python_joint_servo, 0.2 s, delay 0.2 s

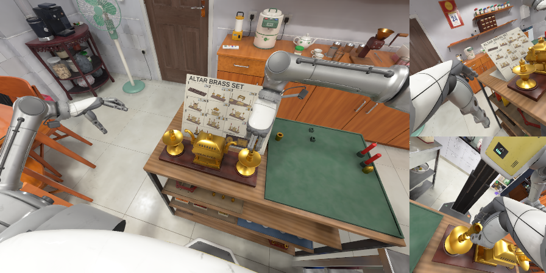R joints 85 39 -76 101 128 -87 -93, 500 -42 204, -1 0 -100, -98 19 1, 21, tips 15 30 134, 26 67 136, 6 68 135, -11 46 60. L joints -13 48 35 115 93 -69 -20, 466 524 177, 25 -38 -89, -88 30 -37, 104, tips 9 10 133, 25 -112 135, 6 -113 135, -11 -113 131. Torso joints 797. Base. Camera 128 26 650, 60 19 -78, 30 -95 0
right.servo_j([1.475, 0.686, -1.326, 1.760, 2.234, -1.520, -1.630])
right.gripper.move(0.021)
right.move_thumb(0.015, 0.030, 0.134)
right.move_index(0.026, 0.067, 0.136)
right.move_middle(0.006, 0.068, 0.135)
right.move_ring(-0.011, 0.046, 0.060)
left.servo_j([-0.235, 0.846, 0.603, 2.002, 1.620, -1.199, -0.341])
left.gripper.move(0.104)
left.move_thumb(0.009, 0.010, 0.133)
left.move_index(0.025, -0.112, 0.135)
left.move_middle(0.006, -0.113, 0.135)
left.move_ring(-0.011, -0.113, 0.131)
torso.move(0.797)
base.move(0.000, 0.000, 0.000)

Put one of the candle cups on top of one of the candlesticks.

right.servo_j([1.475, 0.675, -1.331, 1.758, 2.219, -1.522, -1.634])
right.gripper.move(0.006)
right.move_thumb(0.014, 0.047, 0.129)
right.move_index(0.024, 0.056, 0.133)
right.move_middle(0.006, 0.062, 0.133)
right.move_ring(-0.011, 0.045, 0.061)
left.servo_j([-0.236, 0.845, 0.604, 2.001, 1.621, -1.199, -0.343])
